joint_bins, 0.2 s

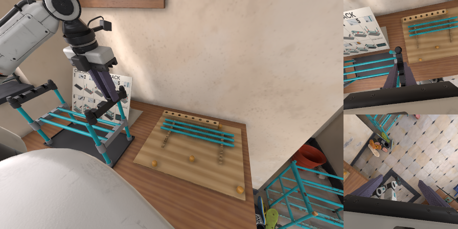R joints 30 107 -17 123 -70 93 -118, 300 -420 266, 0 0 -100, -57 -82 0, 128. L joints 102 98 -70 117 98 -113 39, 309 480 317, 15 5 -99, 32 -95 0, 21. Torso joints 393. Base. Head 40 40. Camera 135 55 572, 59 49 -64, 64 -77 0

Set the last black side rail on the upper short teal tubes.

128 128 128 128 128 128 128 255 131 130 126 128 127 127 131 0 128 128 128 128 128 128
